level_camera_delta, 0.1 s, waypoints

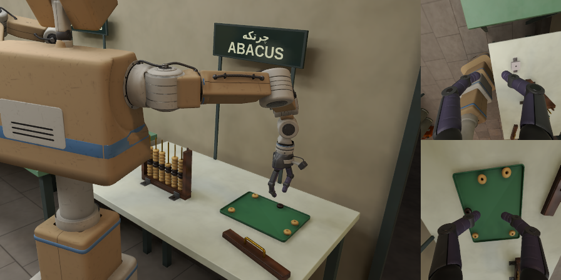R 265 593 1104, 0 100 -1, -75 -1 -66, 38, tips 0 -28 146, 0 27 147. L -556 428 1375, 0 100 0, 73 0 69, 39, tips 0 28 146, 0 -28 147. Base. Camera 712, 2 35 94, 100 -4 0

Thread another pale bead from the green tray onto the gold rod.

R542529481500498499500t500500500i500500500 L500500500500501500499t500499500i500500500 B500500500
